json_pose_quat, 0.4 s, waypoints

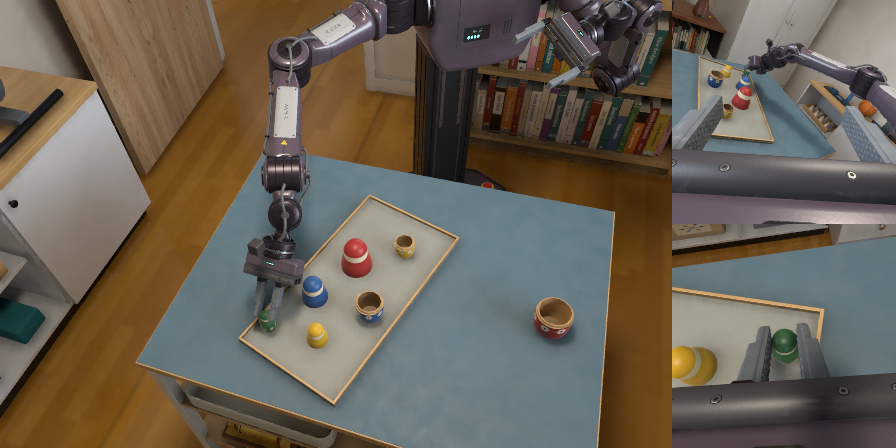R 634 -667 66, 59 -41 -70, -58 -81 -1, 22. L 363 -3 330, 28 -96 -7, -87 -28 41, 110. Base. Camera 1288 -589 1071, -64 9 -76, 23 97 -8
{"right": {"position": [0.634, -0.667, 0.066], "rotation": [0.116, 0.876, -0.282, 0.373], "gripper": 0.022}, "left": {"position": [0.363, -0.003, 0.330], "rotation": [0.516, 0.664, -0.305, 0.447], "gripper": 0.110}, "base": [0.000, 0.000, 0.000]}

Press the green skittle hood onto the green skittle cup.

{"right": {"position": [0.631, -0.662, 0.089], "rotation": [0.112, 0.881, -0.282, 0.362], "gripper": 0.010}, "left": {"position": [0.366, -0.007, 0.329], "rotation": [0.515, 0.665, -0.306, 0.446]}}
